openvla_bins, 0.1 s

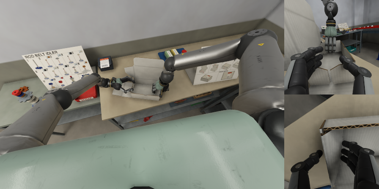R 139 -34 764, -1 30 95, -99 -12 3, 49, tips 0 -34 145, 23 36 147, 0 33 147, -23 32 147. L -76 -68 719, 99 10 -6, -11 96 -25, 44, tips 0 30 144, 23 -31 146, 0 -31 146, -23 -35 147. Base. Head -11 62. Camera 695, 0 -47 -88

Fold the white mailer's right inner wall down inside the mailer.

129 128 128 128 128 128 91 128 129 128 128 128 128 128 128 128 128 129 128 128 128 128 128 128 128 66 128 130 129 128 127 128 128 127 128 128 127 128 128 128 128 128 128
